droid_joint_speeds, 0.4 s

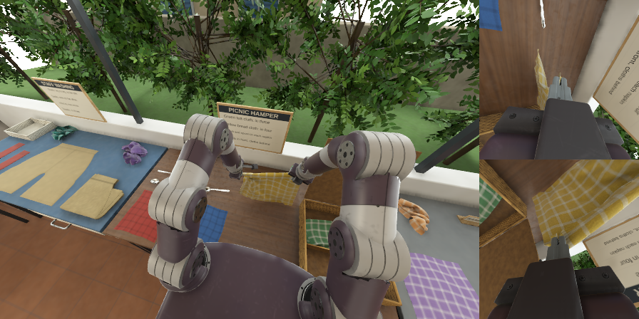R joints -8 34 2 115 0 4 -155, 522 -122 319, 41 6 -91, 26 95 18, 3. L joints -4 29 24 104 2 -2 93, 515 154 271, 41 -3 -91, 91 1 41, 2. Torso joints 881. Base. Head 15 48. Camera 20 21 955, 64 17 -75, 26 -97 0

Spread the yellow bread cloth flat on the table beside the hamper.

[-0.03, -0.06, 0.11, 0.23, -0.01, -0.14, 0.05, 0.94, -0.02, -0.02, 0.11, 0.18, -0.10, -0.12, 0.13, 1.00, 0.002, 0.000, 0.000, 0.000, 0.00, 0.00]
